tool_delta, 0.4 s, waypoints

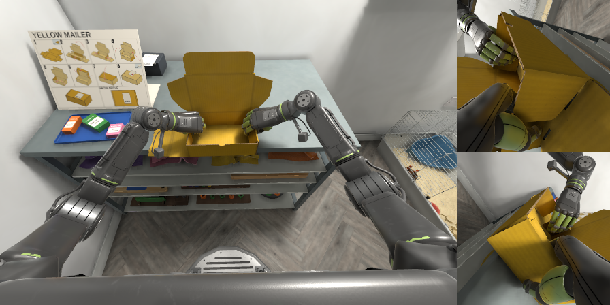R 96 512 474, -21 92 33, -97 -17 -16, 17, tips 16 38 124, 21 71 125, 4 68 125, -12 66 122, -27 68 109. L -130 514 488, -1 80 60, -100 1 -3, 0, tips 12 -42 123, 16 -55 126, 4 -52 125, -12 -48 121, -27 -49 109. Base. Head -1 54. Camera 535, 0 81 59, 100 0 0

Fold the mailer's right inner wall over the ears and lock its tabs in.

R499502501500500500483t502530486i500487497m500494498r500498499l500500500 L512500513500503501501t506473487i504520492m501509496r500501499l500500500 B500500500
